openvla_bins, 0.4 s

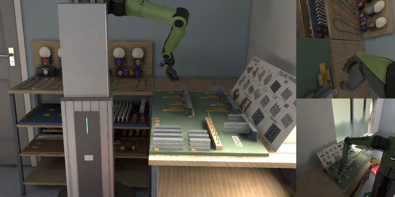R 183 -127 2147, 59 77 25, -38 -1 92, 33, tips 15 23 124, 24 71 125, 6 71 125, -10 40 66. Base. Camera 579, 0 -96 -28

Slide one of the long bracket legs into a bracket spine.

128 128 128 128 128 128 88 128 128 128 128 128 128 128 128 128 128 128 128 128 128 84
